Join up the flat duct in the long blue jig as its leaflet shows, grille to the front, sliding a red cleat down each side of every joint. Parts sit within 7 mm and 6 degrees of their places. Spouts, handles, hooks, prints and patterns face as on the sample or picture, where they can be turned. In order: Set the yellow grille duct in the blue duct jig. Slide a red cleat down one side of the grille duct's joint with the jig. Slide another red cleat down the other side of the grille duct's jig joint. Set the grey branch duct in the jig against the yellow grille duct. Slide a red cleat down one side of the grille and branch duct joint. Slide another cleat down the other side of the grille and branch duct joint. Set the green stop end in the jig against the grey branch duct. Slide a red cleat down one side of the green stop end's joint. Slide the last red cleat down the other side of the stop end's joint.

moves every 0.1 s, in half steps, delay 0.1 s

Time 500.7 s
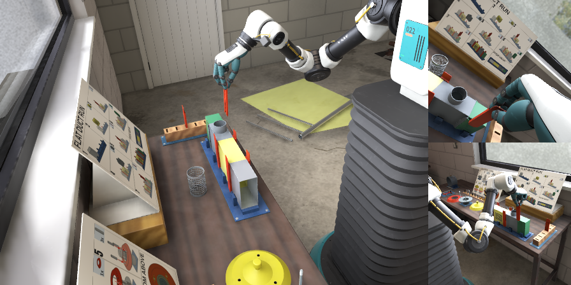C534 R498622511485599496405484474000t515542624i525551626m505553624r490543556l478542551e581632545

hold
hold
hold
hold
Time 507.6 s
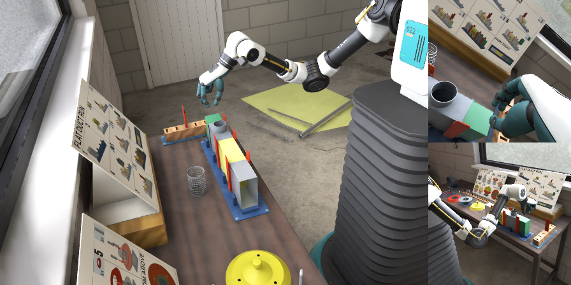C534 R479642520492599492403490477014t515532624i524561626m507561625r490540566l479539560e575630541

R413514564493496498500
R418514560494498499500
R427512553494498499500
R444510539
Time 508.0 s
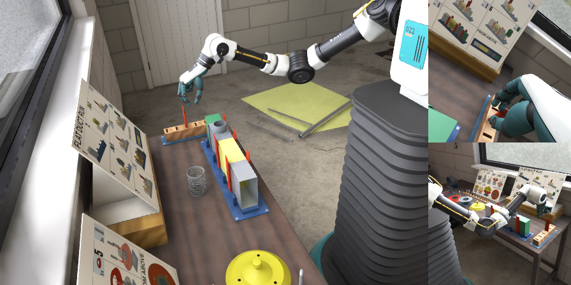C534 R461645533495599487403492475014t515532624i524561626m507561625r490540566l479539560e562619537

R464504526498498501500
R485500510
hold
hold
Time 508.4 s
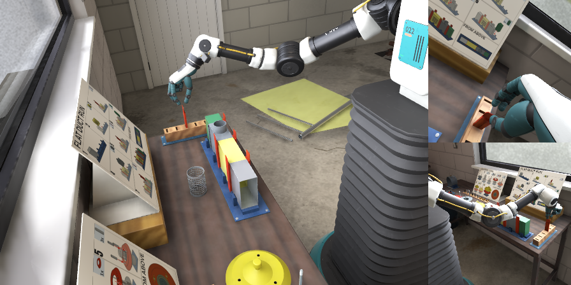C534 R455647538495599485404491474014t515532624i524561626m507561625r490540566l479539560e557614535

hold
hold
hold
R503512498
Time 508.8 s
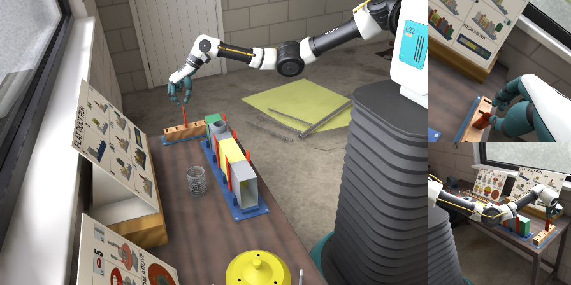C534 R454647538495599485404491474014t515532624i524561626m507561625r490540566l479539560e557614535

R503528498502500499500
R503538498
R503532498
R503520498
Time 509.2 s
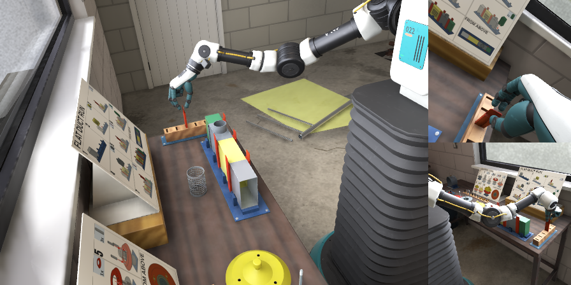C534 R454654538496599486404492474014t515532624i524561626m507561625r490540566l479539560e557615534

hold
hold
Rt500505500i500494500m500495500
hold
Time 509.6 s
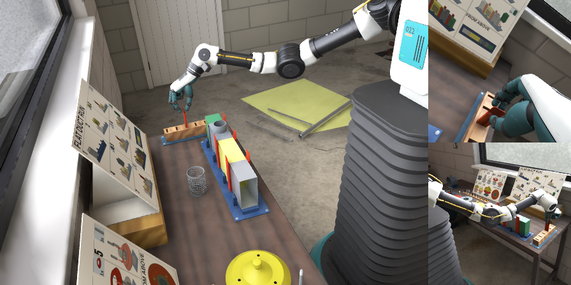C534 R454655537496599486404492474012t515533624i524560626m507560625r490540566l479539560e557615533

Rt500505500i500493499m500495500
Rt500505500i499493499m500495500
Rt500504500m500495500
Rt500505500i500498500m500495500
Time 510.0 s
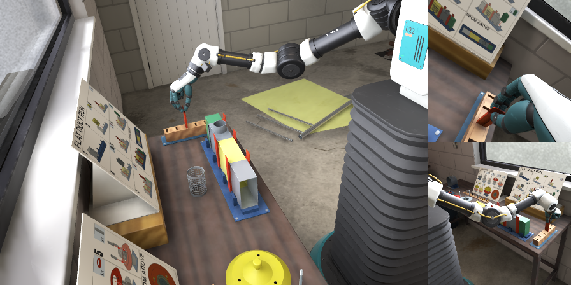C534 R454655538496599486404492474000t515539625i524553626m507553625r490540566l479539560e557615533

Rt500505498i499498499m499499499
Rt501512495i498495497m499496497r500500498l500500498
Rt502519492i497491496m499493495r500500497
Rt502519492i498490496m499492495r500500497l501500497
Rm499492496r500500497
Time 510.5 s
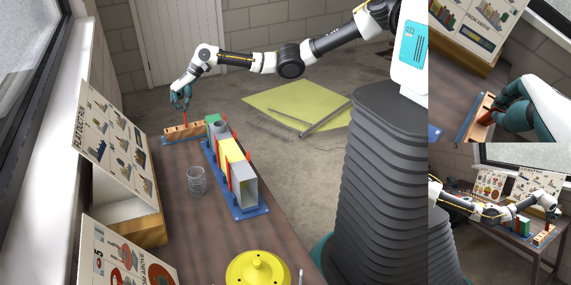C534 R454655538496599486404492474000t515541624i523552625m506552624r490540563l479539557e557615533

Rr500500497l501500497
Rr500500497
Rr500500497l500500498
Rr500501497l500500498
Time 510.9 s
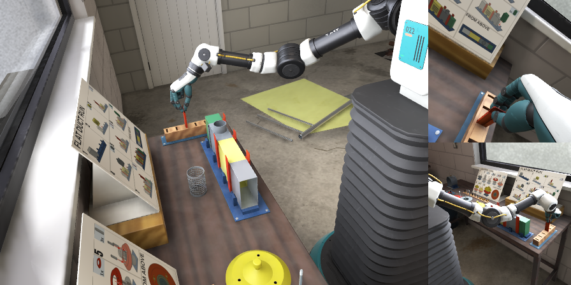C534 R454655538496599486404492474000t515541624i524552625m506552625r490540560l479539554e557615533

hold
Rl500501498
Rr499501498
R504494499
hold
Rr500502499l500501499
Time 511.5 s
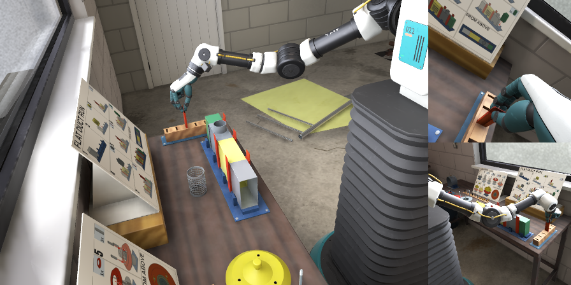C534 R454655538496599486404492474000t515541624i524552625m506552625r490542556l478541551e557615534

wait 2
R504474499t503527486i496485493m499487493
R506450498t505536479i494480490m499483490
R508418491500500500500t505536479m500483489
R517404476t505537478
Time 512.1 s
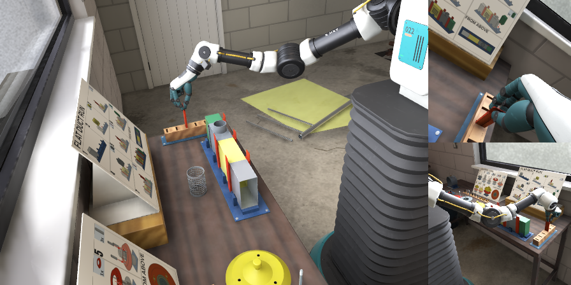C534 R455649538496599486404492474000t515541624i525551625m505552624r490543556l478541551e557614535

R532412450500500497500
R548432422
R557446404499500496500
R558448403499500496500
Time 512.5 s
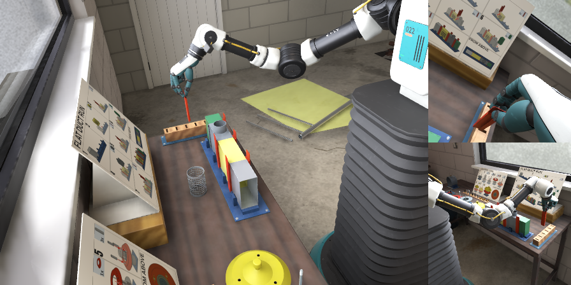C534 R461633526497599486404493475000t515542624i525551625m506552624r490543556l478541551e560619533

R556448407i493480489
R553450412502500496500
R544458427
R532468447
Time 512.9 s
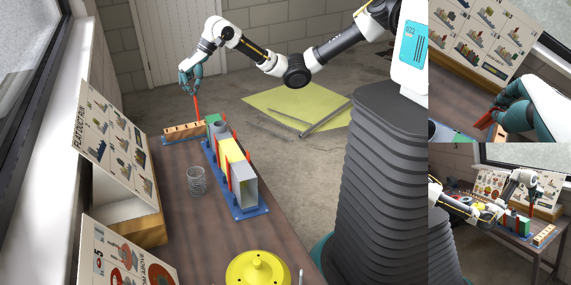C534 R472624509499599487403495475000t515542624i525551625m506552624r490543556l478541551e560624524

R518482471
R507492489499498498500
R503496498
hold
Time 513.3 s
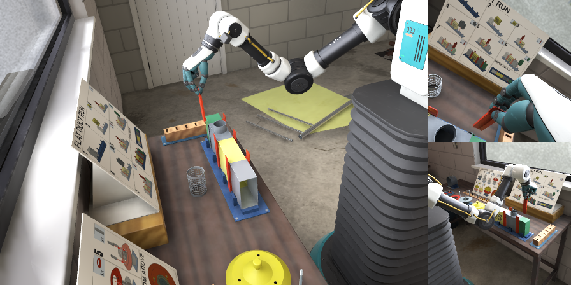C534 R475621504500599486403496475000t515542624i525551625m506552624r490543556l478541551e560624521

hold
R502508496502502499500
R501520494
R502528496
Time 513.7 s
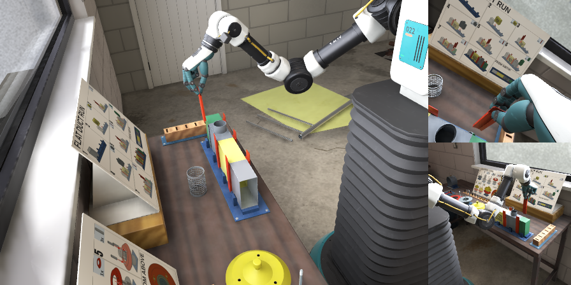C534 R475623504500599487403497475000t515542624i525551625m506552624r490543556l478541551e560625521

R504522499501502502500
R512514503
R517504502
R518502504t505536479i493479488m499484490l500501500
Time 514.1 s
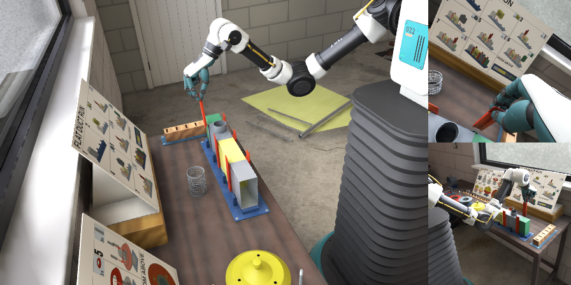C534 R476627504500599487403497476000t515542624i525551625m506552624r490543556l478541551e563628522

R514502502
R510506500
R506512498
R504514499
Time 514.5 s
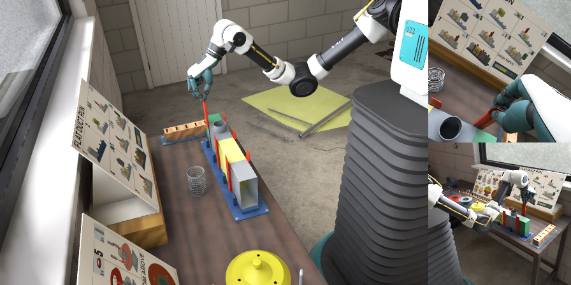C534 R478629504500599487403496476000t515541624i524551625m506552624r490543556l478542551e565629523

R502516499
R502520499
R502524499
R504518499
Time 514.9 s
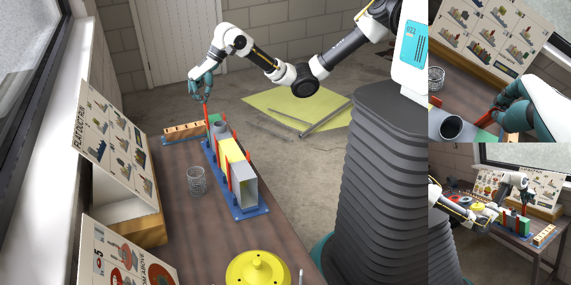C534 R478631504499599487403496476000t515541624i524551625m506552624r490543556l478542551e566630523

R504512499
hold
hold
R503516498500504500500
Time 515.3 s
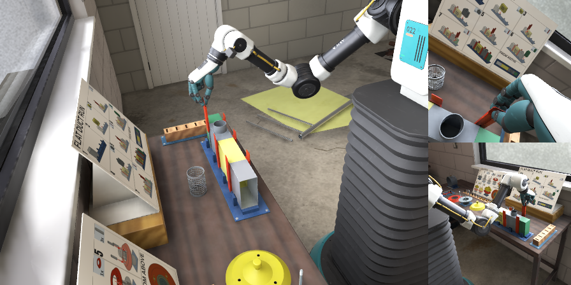C534 R478632504499599487403496476000t515541624i524551625m506552624r490543556l478542551e567630523

R504528499498506501500
R504542499498506504500
R506550501498504504500
R506558498498500504500
